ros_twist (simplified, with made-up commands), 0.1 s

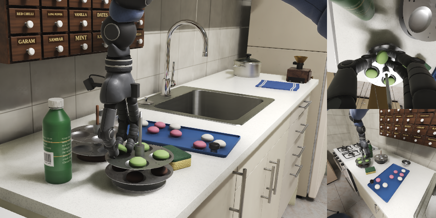R 667 -212 996, -1 0 -100, -29 -96 0, 25, tips 0 -23 176, 15 24 178, -15 23 178. Camera 501 608 1307, 7 -96 -25, -100 -9 4

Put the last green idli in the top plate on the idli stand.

twist: {linear: {x: 0.000, y: 0.000, z: 0.000}, angular: {x: 0.00, y: 0.00, z: 0.00}}
gripper: {position: 0.029}
thumb: {thumb_x: 0.000, thumb_y: -0.023, thumb_z: 0.002}
index: {index_x: 0.000, index_y: 0.023, index_z: 0.001}
middle: {middle_x: 0.000, middle_y: 0.022, middle_z: 0.000}
